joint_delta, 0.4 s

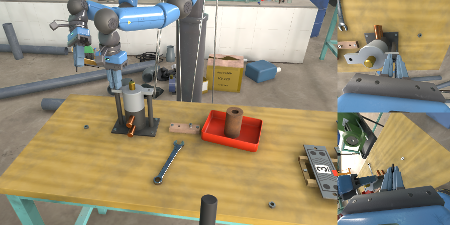R joints 3 9 105 22 -79 -160, 609 -162 225, 58 34 -74, -18 -84 -52, 5. L joints -21 41 58 0 -99 -155, 628 9 184, 0 0 -100, 8 -100 0, 12. Torso joints 831. Base. Camera 1307 555 662, -73 -36 -58, -43 90 -2

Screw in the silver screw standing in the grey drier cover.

R500500501500500500495 L500501499501499375515 B500500500
